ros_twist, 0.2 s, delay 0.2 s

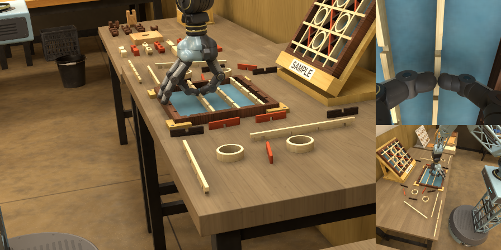R 606 -208 33, -4 0 -100, -100 8 4, 0, tips 0 -15 158, 30 109 169, 0 9 161, -30 109 169. Camera 142 -1736 508, 25 91 -34, 95 -30 -9

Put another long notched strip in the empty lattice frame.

twist: {linear: {x: 0.000, y: 0.003, z: -0.015}, angular: {x: -0.02, y: 0.02, z: 0.00}}
gripper: {position: 0.000}
thumb: {thumb_x: 0.000, thumb_y: 0.000, thumb_z: 0.000}
index: {index_x: 0.000, index_y: 0.000, index_z: 0.000}
middle: {middle_x: 0.000, middle_y: 0.000, middle_z: 0.000}
ring: {ring_x: 0.000, ring_y: 0.000, ring_z: 0.000}
